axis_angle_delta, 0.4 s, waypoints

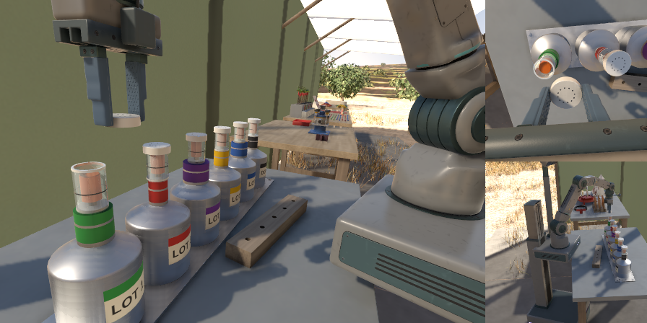R 375 459 297, 0 -1 -100, 33 -94 1, 42. Base. Camera 49 613 338, 61 -75 -27, -76 -64 6

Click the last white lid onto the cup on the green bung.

position: 0.5 4.0 -2.0; rotation: 0.88 -0.47 0.06 0.3; gripper: 3.1
